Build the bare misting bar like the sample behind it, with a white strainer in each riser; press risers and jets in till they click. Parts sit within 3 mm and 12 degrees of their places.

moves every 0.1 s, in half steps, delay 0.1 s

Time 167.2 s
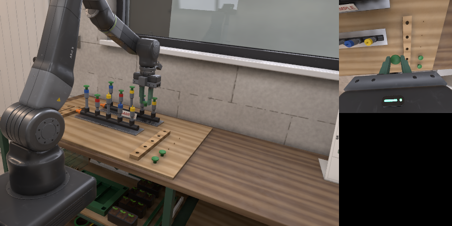C520 R482584502500600500591500459028e436476440

R412470560
R412474560
R412478560
R412484560
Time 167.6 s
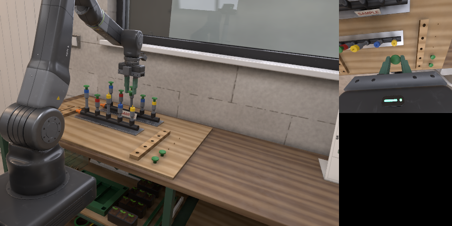C520 R463578515500600500591500459028e428475441

R411488561
R412492560
R423498554
R436502544
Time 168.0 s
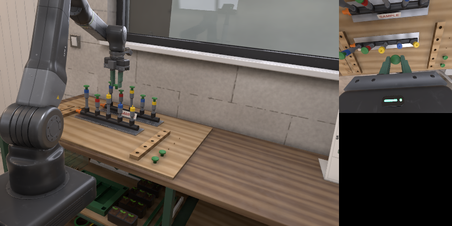C520 R445576528500600500591500459028e422477447

R454504530
R473502518
R488500507
hold
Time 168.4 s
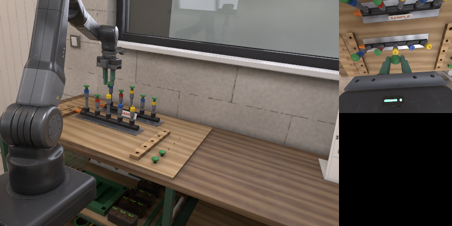C520 R436577535500600500591500459028e418480452

hold
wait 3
R502500495
R504500494
hold
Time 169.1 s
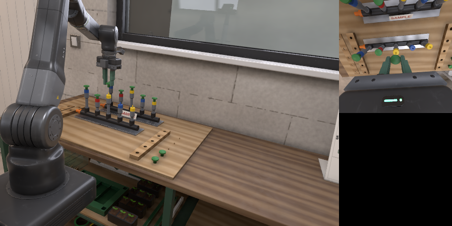C520 R436577534500600500591500459028e418480452

hold
hold
R499514498
R498530496
R498534496
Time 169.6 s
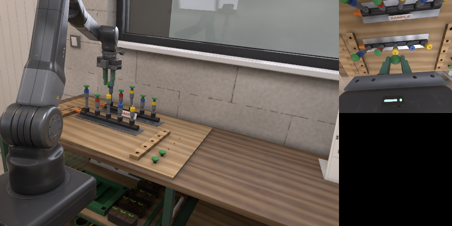C520 R436578534500600500591500459028e418480452

R501526497
R501522497
R501520497
R501512497
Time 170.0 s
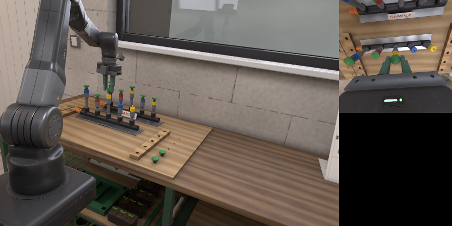C520 R436584534500600500591500459028e418481455

hold
hold
R501498497499500498510
hold
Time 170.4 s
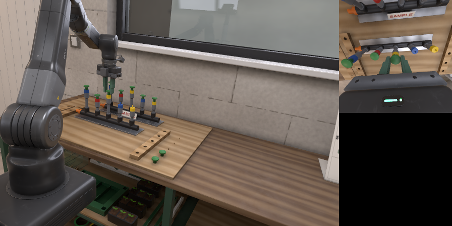C520 R436586534500600500591500459028e418482456

hold
hold
R498496496
R498484496
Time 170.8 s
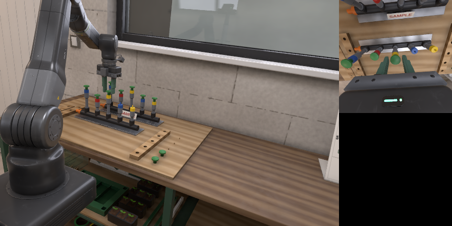C520 R436586534500600500591500459038e418482456

R502470495501500502508
R515464483
R532468467
R554484447
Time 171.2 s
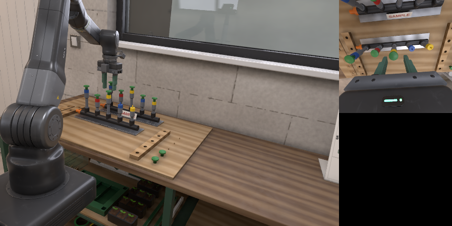C520 R438580532500600500591500459046e419480453

R569500432
R577512425
R576518423
R574524424
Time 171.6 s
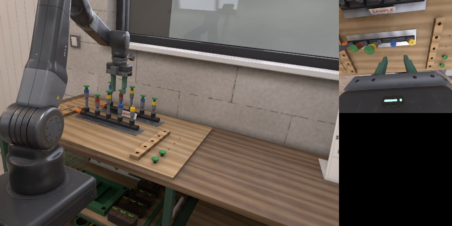C520 R453581518499600500591501459046e423476444

R573528426
R573532426
R572534427
R572536429
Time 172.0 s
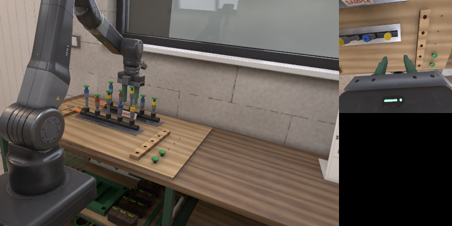C520 R469588503499600500591501459046e429475439

R570538430
R570542430
R569544430
R568548433
